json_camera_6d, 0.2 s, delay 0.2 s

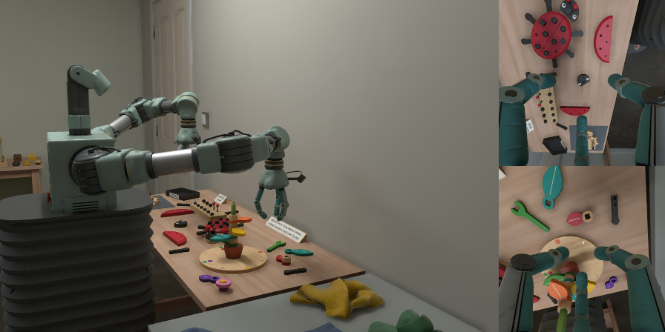R 77 154 1404, 0 99 17, -39 15 -91, 40, tips 0 -29 146, 24 14 147, -24 14 146. L -231 1 1693, 0 99 17, -53 14 -84, 81, tips 0 48 147, 42 -24 146, -42 -24 147. Base. Camera 549, 1 -99 -17
{"right": {"position": [0.077, 0.154, 1.404], "rotation": [0.920, 0.069, -0.386, -0.392, 0.154, -0.907], "gripper": 0.040, "thumb": [0.000, -0.029, 0.146], "index": [0.024, 0.014, 0.147], "middle": [-0.024, 0.014, 0.146]}, "left": {"position": [-0.231, 0.001, 1.693], "rotation": [0.849, 0.092, -0.520, -0.528, 0.139, -0.838], "gripper": 0.081, "thumb": [0.000, 0.048, 0.147], "index": [0.042, -0.024, 0.146], "middle": [-0.042, -0.024, 0.147]}, "base": [0.000, 0.000, 0.000]}

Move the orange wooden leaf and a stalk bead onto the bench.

{"right": {"position": [-0.012, 0.082, 1.406], "rotation": [0.985, 0.037, -0.171, -0.175, 0.165, -0.971], "gripper": 0.041, "thumb": [0.000, -0.028, 0.146], "index": [0.025, 0.015, 0.147], "middle": [-0.024, 0.014, 0.147]}, "left": {"position": [-0.231, 0.001, 1.693], "rotation": [0.849, 0.092, -0.520, -0.528, 0.139, -0.838], "gripper": 0.081, "thumb": [0.000, 0.048, 0.147], "index": [0.042, -0.024, 0.147], "middle": [-0.043, -0.024, 0.147]}, "base": [0.000, 0.000, 0.000]}
